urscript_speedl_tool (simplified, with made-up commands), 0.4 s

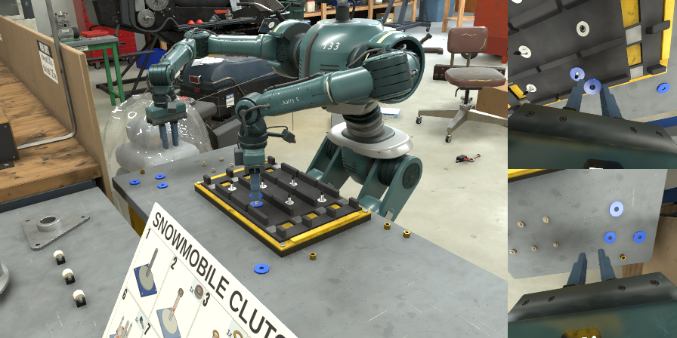R -276 484 1328, 1 100 0, -80 1 -60, 22. L -20 502 1009, -1 100 0, 3 0 -100, 30. Base. Camera 585, -2 40 92, 100 5 0

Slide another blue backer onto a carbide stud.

right: speedl(in_tool([0.000, 0.000, 0.000, 0.00, 0.00, 0.00]), a=5)
right: rq_move(204)
left: speedl(in_tool([0.168, -0.075, 0.000, 0.01, -0.01, 0.00]), a=5)
left: rq_move(254)
set_base([0.000, 0.000, 0.000])
